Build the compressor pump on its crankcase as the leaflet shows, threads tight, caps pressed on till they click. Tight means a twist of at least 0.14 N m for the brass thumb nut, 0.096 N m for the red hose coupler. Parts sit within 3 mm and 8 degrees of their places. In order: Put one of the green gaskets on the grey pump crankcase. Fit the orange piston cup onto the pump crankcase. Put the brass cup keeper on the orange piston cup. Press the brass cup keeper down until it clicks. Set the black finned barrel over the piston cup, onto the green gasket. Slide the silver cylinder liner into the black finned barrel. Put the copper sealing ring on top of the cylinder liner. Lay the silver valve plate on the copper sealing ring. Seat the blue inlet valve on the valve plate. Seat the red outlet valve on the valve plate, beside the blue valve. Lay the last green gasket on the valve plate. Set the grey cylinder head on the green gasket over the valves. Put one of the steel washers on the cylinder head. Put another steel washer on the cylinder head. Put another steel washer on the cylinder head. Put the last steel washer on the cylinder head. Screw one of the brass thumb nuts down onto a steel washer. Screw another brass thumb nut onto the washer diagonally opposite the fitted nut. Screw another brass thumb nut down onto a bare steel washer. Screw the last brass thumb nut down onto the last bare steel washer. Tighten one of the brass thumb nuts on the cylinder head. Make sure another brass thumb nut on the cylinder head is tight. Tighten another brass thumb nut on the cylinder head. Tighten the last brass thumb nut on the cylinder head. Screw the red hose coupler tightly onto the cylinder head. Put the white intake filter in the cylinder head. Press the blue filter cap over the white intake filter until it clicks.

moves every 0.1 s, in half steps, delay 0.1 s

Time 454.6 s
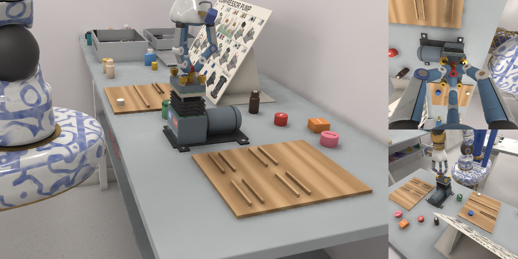C524 R500553464500600499400500508013t500486646i512507646m486507646e431459434

hold
hold
R500500500500518500500
R500500500499544498500
R500500500499576498500
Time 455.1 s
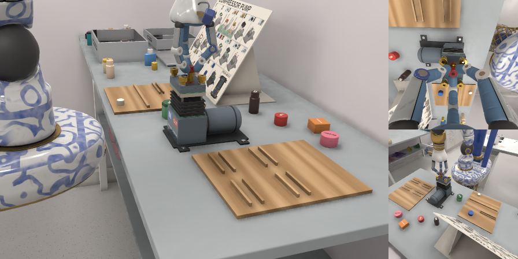C524 R500553464500600499402500519013t500486646i512507646m486507646e431459434

R500500500502602499500
R500500500502612499500
R498500501502616499500
R498500501502616499500
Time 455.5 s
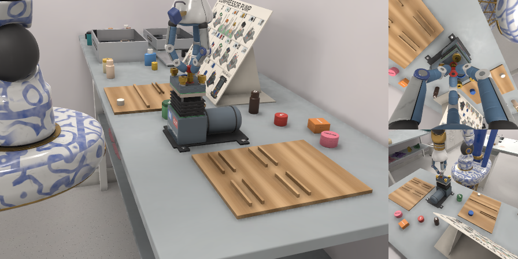C524 R500553464500600499442501582013t500486646i512507646m487508646e430459435

R500500500500616500500
R501500502500616500500
R501500502502616499500
R501500502502616499500
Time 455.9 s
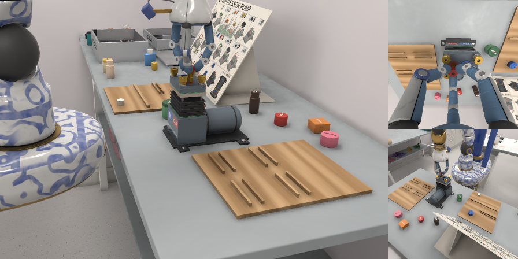C524 R499553464500600499528501596013t500486646i512507646m487507646e430459436

R501500502502616499500
R501500502502616499500
R503500501500616500500
R503500501500616500500
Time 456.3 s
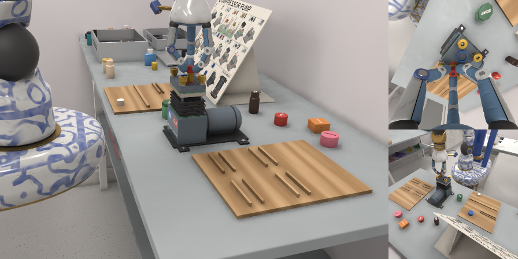C524 R499553465500600499592500539013t500486646i512506646m486507646e430459437

R503500501501616497500
R502500499501616497500
R502500499502616499500
R502500499502616499500
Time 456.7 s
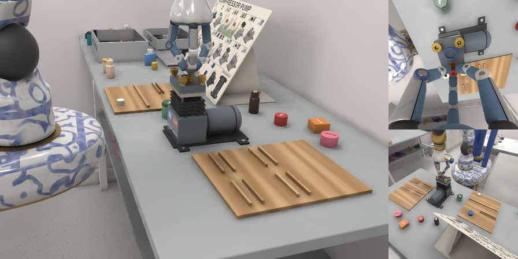C524 R500553465500600499593499463013t500486646i512506646m486507646e430459437

R502500499502616499500
R502500499500616500500
R502500499499616498500e502502495
R502500499501616497500
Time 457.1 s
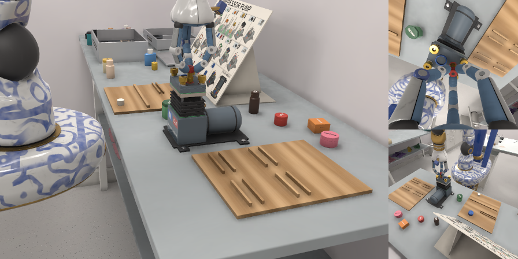C524 R500553465500600499519499402013t500486646i512507646m486508646e430459438

R501500497502616499500
R501500497502616499500
R499500498500608500500
R500500500500566500500
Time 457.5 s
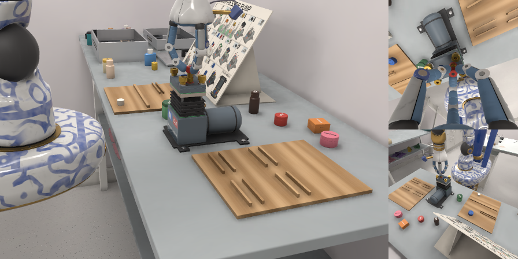C524 R500553464500600500436500423013t500486646i512507646m486507646e430459437

R502500499500522500500
hold
hold
R500498500500494500500t500505498i493497497m507496497
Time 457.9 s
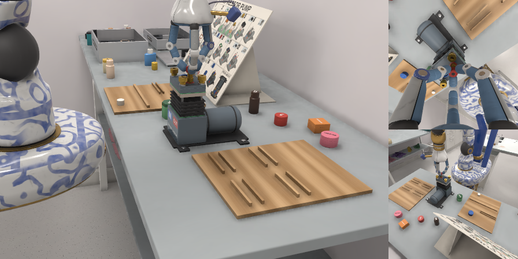C524 R500554464500600499422500437013t500486646i512507646m486508646e430459438

R500498500500488500500t500499500i500499500m501500500
R498498501500482500500i501500500m499501500
R498498501500472500500t500498500i501501500m499501500
R498498501498440501500t500498499i502501499m498501499
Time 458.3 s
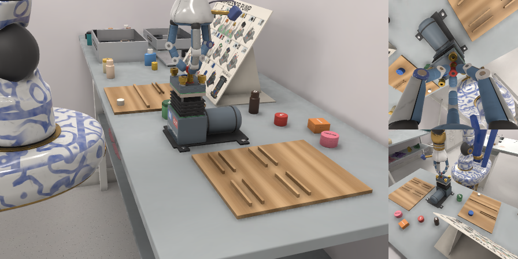C524 R500553464500600499430500429016t500485646i513508647m485508646e430459438

R500498500498406501500
R500500500500392500500t500499500m499501500
R500500500500388500500i502501500m501500500
R500500500498388501500t500499501m500500501
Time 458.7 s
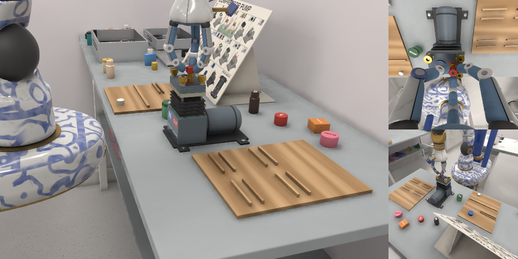C524 R500553464500600499493499400020t500483646i515508646m484509646e429459438

R500500500498388501500
R500500500499388503500t500499501
R499500498499388503500t500499500
R499500498500388500500
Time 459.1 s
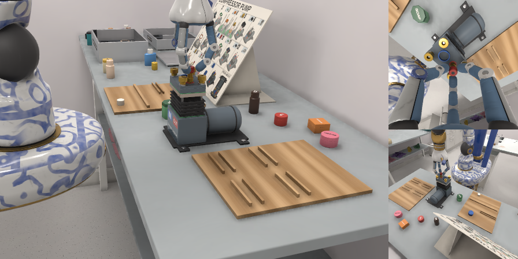C524 R500553464500600499571499430021t500482647i516509646m484509646e430459437

R500500500500388500500
R500498500498388501500m500501500
R500500500498388501500e505500491
R500500500498388501500
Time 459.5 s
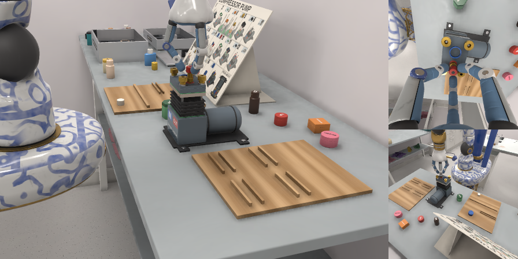C524 R500553464501600499600500508022t500481646i516509646m484509646e429459437

R502500499499388503500
R501500502499388503500
R500500500500390500500
R499498498500388500500
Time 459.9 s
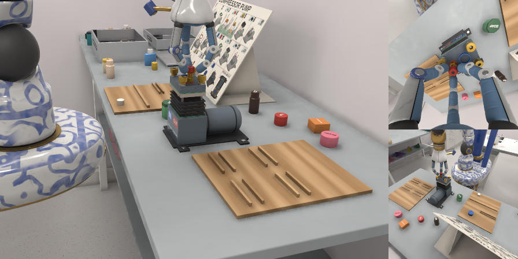C524 R500553464500600499559501581022t500481646i516509646m484510647e430459436

R500498500498388501500
R500500500498388501500
R500500500498388501500
R498500501498388501500
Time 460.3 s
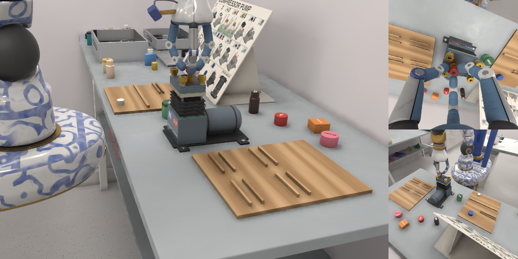C524 R500553464500600499477501597022t500481646i516509646m484510647e430459436

R500500500498388501500
R500500500500388500500
R500500500500388500500e504502489
R500500500498388501500
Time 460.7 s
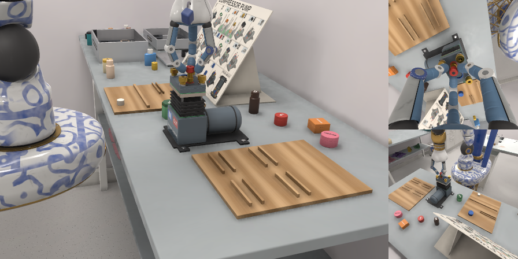C524 R500553465500600499411501546022t500481646i516509646m484510647e430459435

R501500497498398501500
R500500500500436500500
R498498501500478500500
hold
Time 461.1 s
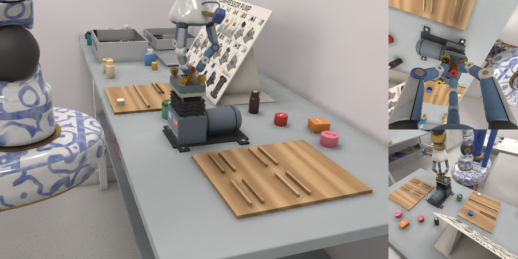C524 R500553464501600499401500488022t500481646i516509646m484510647e431459433

R500500500
hold
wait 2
R500502500
hold
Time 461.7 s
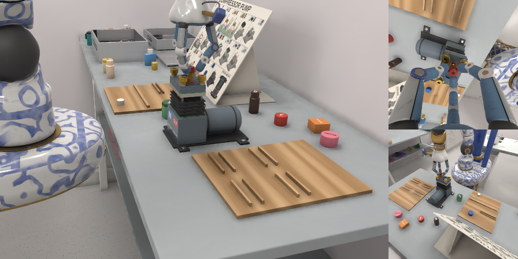C524 R500553464500600499401500487022t500481646i516509646m484510647e431459433

hold
hold
R500498500500504500500t500505500i497498500m504497500
R502498499500508500500
R500498500500516500500i497498500m504497500
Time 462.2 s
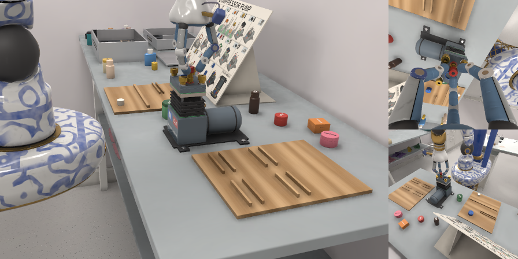C524 R500553464500600499401500488021t500482646i516509646m484510647e431459433

R499498498500530500500t500505500i496498500m500499500
R499500498500562500500t500501500i499500500m502499499
R500500500502594499500t500506497i493497497m508495496
R500500500502608499500t500510494i488494493m515491492
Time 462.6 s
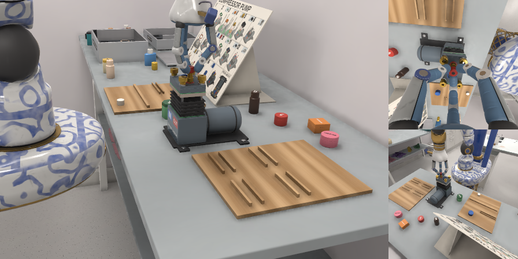C524 R500553464500600499401500516015t500486647i513507647m485509647e431459434

R500500500500612500500t500513493i484492490m517489490
R500498500500612500500
R500498500502612499500
R500498500501612497500
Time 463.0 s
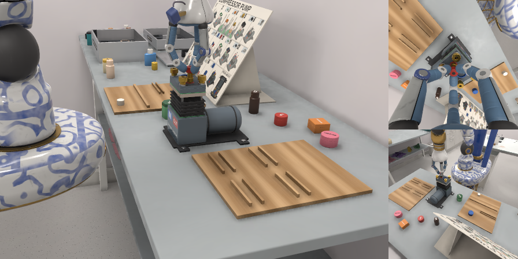C524 R500553464500600499438501578013t500487646i513507646m488508646e431459435

R500498500500612500500
R500498500502612499500
R502498499502610499500
R500498500500610500500
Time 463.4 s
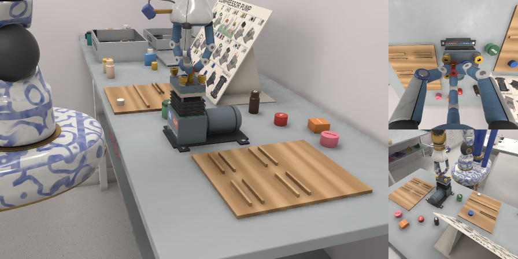C524 R500553464500600499529500596012t500487646i513506646m488508646e430459436

R502498499500612500500
R502498499501612497500
R502498499501612497500
R502498499502612499500
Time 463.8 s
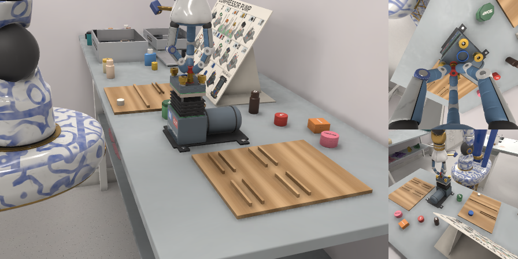C524 R500553464500600499586501550012t500487646i513506646m488508646e430459437

R502498499502612499500
R502498499502612499500i484494491m514490491
R502498499502612499500
R502498499502612499500
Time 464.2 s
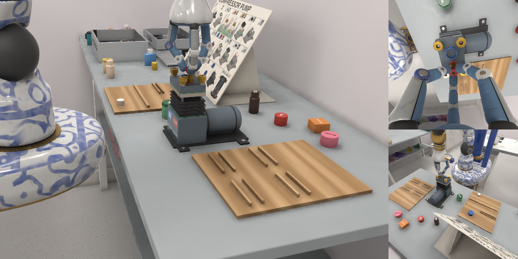C524 R500554464500600499591500458012t500486646i513506646m488507646e430459437

R501498497499612498500
R501498497499610498500
R501498497502610499500
R501498497502612499500
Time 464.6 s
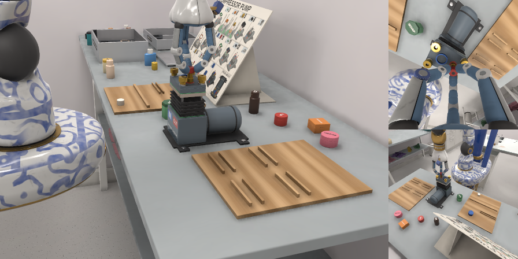C524 R500554465500600499528499404012t500486646i513506646m488507646e429459438

R501498497499612498500
R501498497499612498500
R501498497502604499500
R499498498502564499500
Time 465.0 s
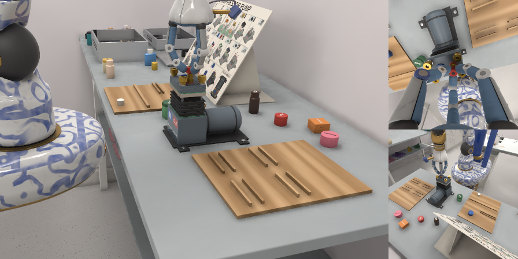C524 R500554464500600499445499416012t500486646i513506646m487507646e429459438

R499498498500522500500
Rt500510495i487495493m513491492
Rt500512494i485495492m514490491
Rt500509495i488495494m512492493
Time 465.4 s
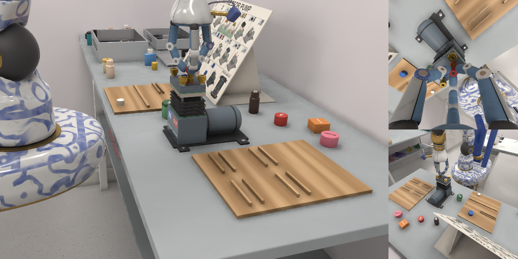C524 R500554464500600500424500436013t500486646i513507646m487507646e429459438

R499498498500494500500t500503498i496498498m504497498
R499498498500488500500t500499500i501500500m500501500
R499498498497482499500t500499500m499501500
R500498500497472499500t500499500i502501500m499502500
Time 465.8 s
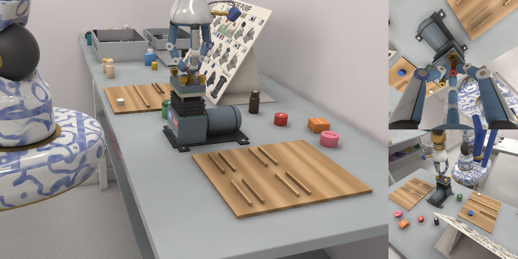C524 R500554464500600500427500432014t500485646i513507646m486507647e429459438

R500498500500440500500t500498500i502501500m499502500
R500500500501406502500i502501500
R500500500498392501500
R500500500498390501500t500499500m499501500
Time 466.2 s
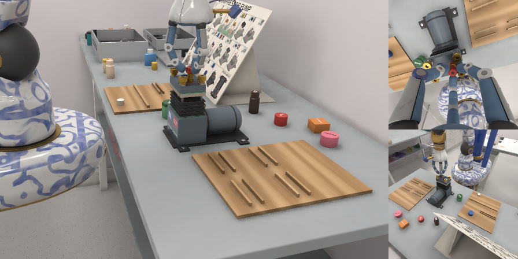C524 R500553464500600499464499407019t500483647i515508646m484509647e429459438

R500500500498390501500t500499500
R500500500500388500500t500499500i501501501
R500500500501388502500
R500498500499390503500
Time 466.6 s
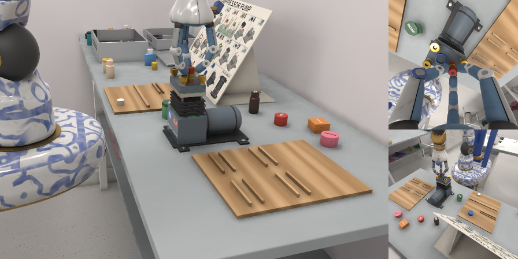C524 R500553464501600499547499412021t500482647i516508646m484510647e429459438

R500498500498390501500
R499500498498388501500
R499500498498388501500
R500500500500390500500
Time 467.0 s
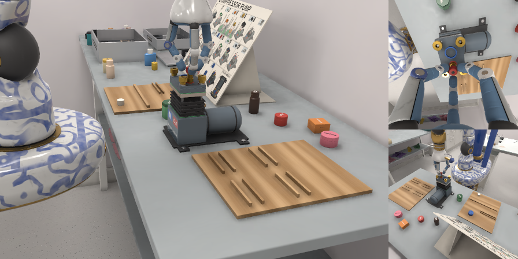C524 R500553464500600499594499467022t500481647i516509647m483510647e429459438

R500500500500390500500
R500500500498388501500
R500500500498388501500
R500500500498388501500
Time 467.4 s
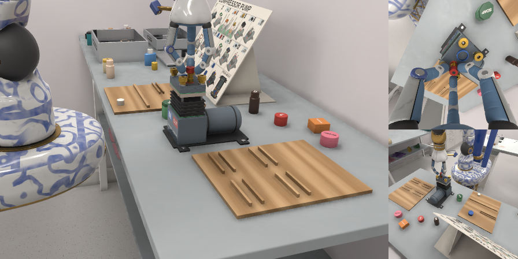C524 R500553464501600499581500558022t500481647i516509647m483510647e429459438

R500498500498388501500
R500498500498390501500
R500500500498390501500
R500500500498388501500e505500491
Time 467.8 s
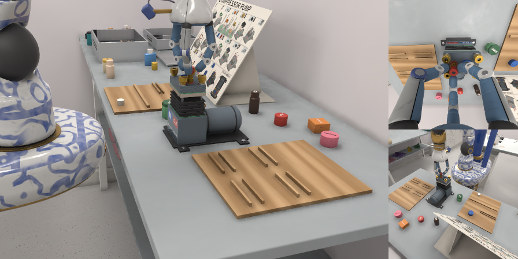C524 R500553464501600499509501600022t500481647i516509647m483510647e429459438

R500500500498388501500
R502500499499390503500
R501500502499390503500
R500500500500388500500
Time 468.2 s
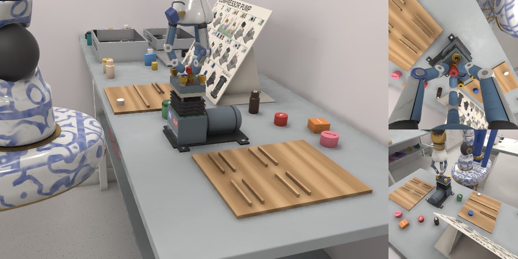C524 R500553464500600499439501579022t500481647i516509647m483510647e430459436

R499500498500388500500
R497500499498396501500
R500500500500436500500
hold
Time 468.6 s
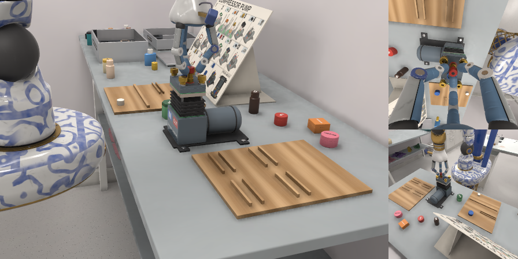C524 R500553464500600499400500506022t500481647i516509647m483510647e430459436

R500498500500498500500
hold
Rt500503500i497499500m503498500
R500500500500504500500t500505500i495497500m505497500
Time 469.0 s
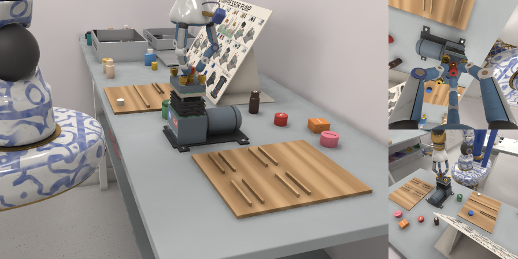C524 R500553464500600499401500488022t500481647i516509647m483510647e430459436

R500500500500510500500t500505500
R500500500500516500500t500505500i495497500m506497500
R500500500500530500500t500502499i496498498m505497498
R500500500500564500500t500507496i490495494m511493494
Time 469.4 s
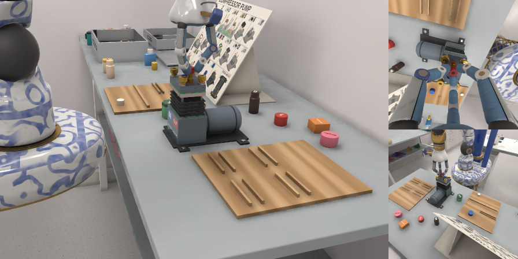C524 R500553464500600499400500495015t500485647i513507648m486508648e430459436

R500500500502596499500t500512493i484492490m516489489
R499500498501608497500t500513493i482491489m517489489
R500500500500612500500m516489489
R500498500500614500500i483492490
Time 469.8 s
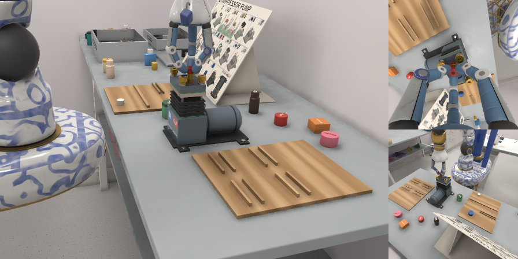C524 R500554464501600499423501564012t500486646i513506646m488508647e429459437

R502498499502612499500
R500498500502612499500
R500498500502612499500
R500498500500612500500
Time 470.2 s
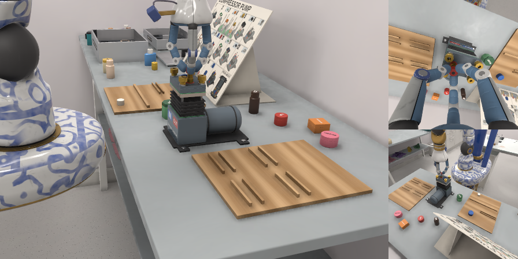C524 R500554464500600499489501599012t500486646i513506647m488508647e430459437

R502498499500614500500
R502498499502614499500
R499498498501612497500i482494490m515488490
R500498500501612497500
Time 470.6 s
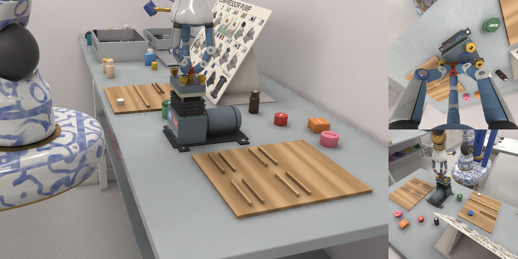C524 R500554464500600499576500565012t500486646i513506647m488508647e430459438

R502498499502612499500
R502498499502612499500
R502498499500612500500
R501498497502614499500
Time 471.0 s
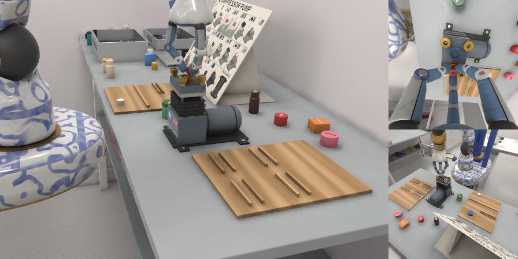C524 R500554464500600499599500485012t500486646i512506646m488507647e429459438

R499498498502614499500
R499498498500612500500
R499498498499612498500
R499498498501612497500
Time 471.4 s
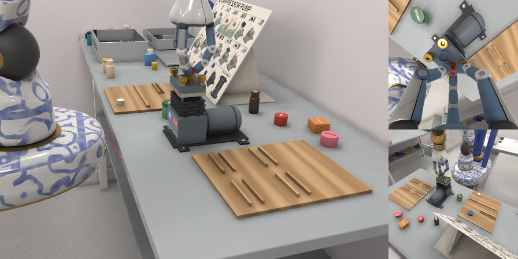C524 R500554464500600499552499415012t500486646i512506646m488507647e430459438

R499498498502612499500
R500498500502612499500
R500498500500614500500
R500498500500614500500
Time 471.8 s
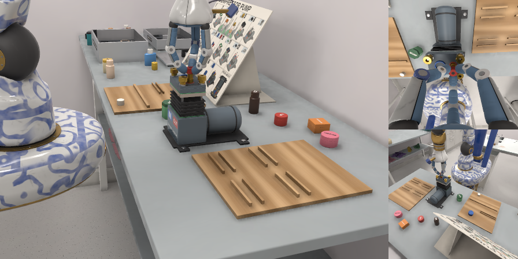C524 R500554464500600499469500405012t500486646i512506646m488507647e429459439

R500498500499604498500
R499498498499564498500
R499498498500522500500
hold
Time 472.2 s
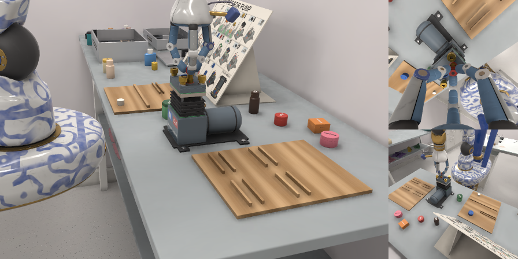C524 R500554464500600499421499439012t500486646i512507646m487507647e429459439

hold
R500498500
Rt500509495i487495493m512491492
R500498500500494500500t500503499i496498498m504497498
R500498500500488500500t500499500i501500500m499500500
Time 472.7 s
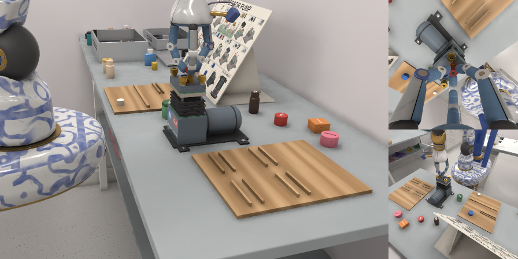C524 R500554464500600499420499440013t500486646i512507646m487507647e429459439

R500498500500482500500t500499500i501501500m499501500
R500498500500472500500t500498500i502501500m499501500
R500500500500440500500t500498500m499501500
R500500500500406500500t500497500i503501500m498501500
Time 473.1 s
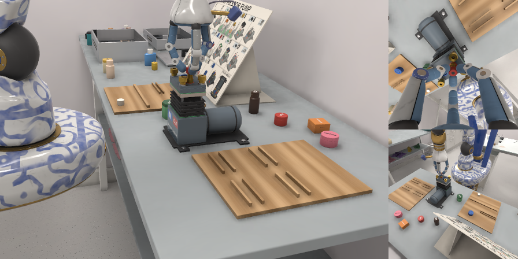C524 R500554464500600499434499425017t500483647i514508647m485508647e429459439

R500500500498390501500t500499500i502501500
R500500500498388501500t500499500
R500500500500388500500i501501500m499501499
R499498498500386500500
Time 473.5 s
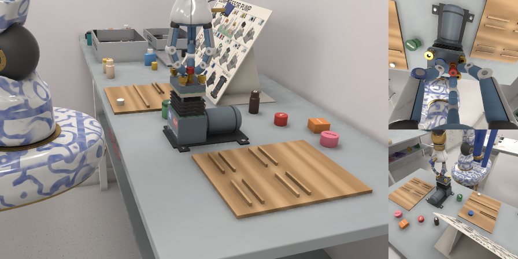C524 R500554464500600499511499401021t500482647i516509647m483509647e429459439

R500498500498386501500t500499500
R500500500498388501500
R500500500499388503500
R500500500499386503500
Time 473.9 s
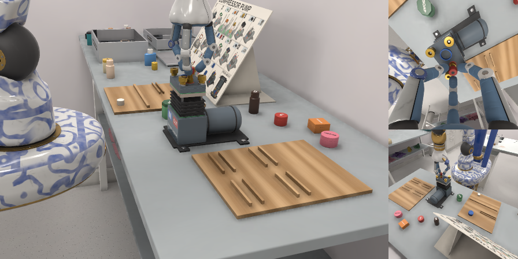C524 R500554464501600499577499436023t500481647i517509647m483510646e429459439

R500500500498386501500
R500500500498388501500
R500500500500388500500
R500500500500388500500
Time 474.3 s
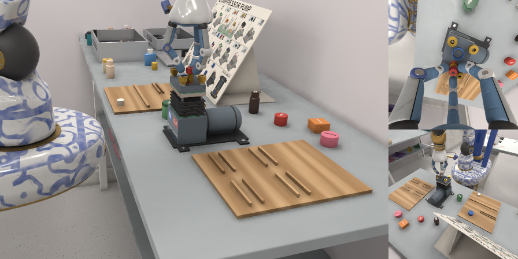C524 R500554464500600499596500528023t500481647i517509647m483510646e429459439

R500498500498388501500
R500498500498386501500
R500500500498386501500
R500500500498388501500
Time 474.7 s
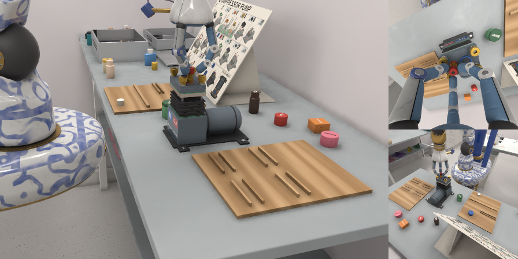C524 R500554464501600499551500586023t500481647i517509647m483510646e429459439

R500500500498388501500
R500500500498386501500
R500500500498386501500
R500500500498388501500
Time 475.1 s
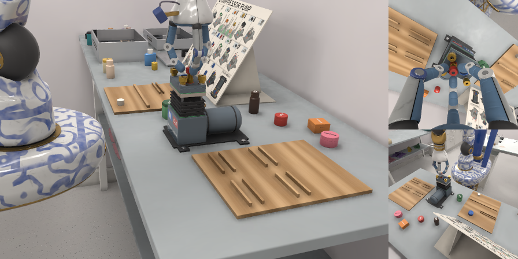C524 R500554464500600499467501594023t500481647i517509647m483510646e429459438

R500500500498388501500
R499498498498394501500
R499498498500436500500
R500500500500478500500
